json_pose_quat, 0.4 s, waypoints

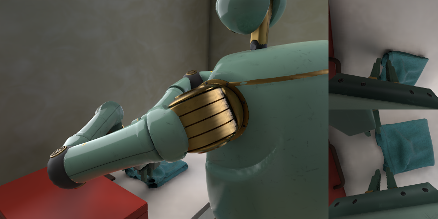R 396 97 835, 28 -20 -94, -1 -98 21, 16. L 509 99 834, 1 -21 -98, 0 -98 21, 16. Base. Camera -160 602 1312, 65 -70 -32, -74 -67 -3
{"right": {"position": [0.396, 0.097, 0.835], "rotation": [0.104, 0.985, 0.012, 0.141], "gripper": 0.016}, "left": {"position": [0.509, 0.099, 0.834], "rotation": [0.108, 0.994, 0.001, 0.003], "gripper": 0.016}, "base": [0.000, 0.000, 0.000]}

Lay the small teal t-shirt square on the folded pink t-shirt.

{"right": {"position": [0.396, 0.093, 0.855], "rotation": [0.056, 0.989, 0.005, 0.140]}, "left": {"position": [0.508, 0.095, 0.853], "rotation": [0.060, 0.998, 0.002, 0.003]}}
